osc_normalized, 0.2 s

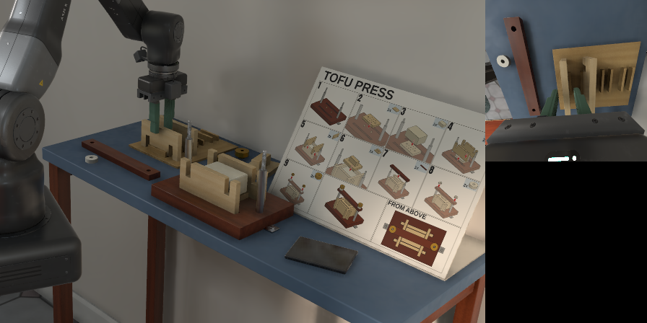R 467 270 73, 0 0 -100, 94 35 0, 30. Camera -157 -1283 698, 44 81 -39, 89 -45 7

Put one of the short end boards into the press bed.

[-0.002, 0.005, 0.001, 0.000, 0.000, 0.000, 1.00]
